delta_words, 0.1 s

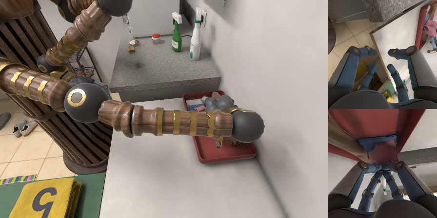R 169 488 448, -6 61 79, -63 -64 44, 9, tips 0 -15 178, 12 -3 177, -1 14 178, -12 3 177. L -329 534 535, 65 74 -17, 69 -48 55, 53, tips 0 36 179, 36 0 179, 0 -37 179, -36 0 179. Base. Camera 1419, -4 74 68, 100 5 0

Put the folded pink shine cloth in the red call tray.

R right 3 down 6 near 11 tipnear 2 close 9t500508496i490504494m501488493r511497494 L near 1 close 1t500500500i500500500m500500500r500500500 B500500500
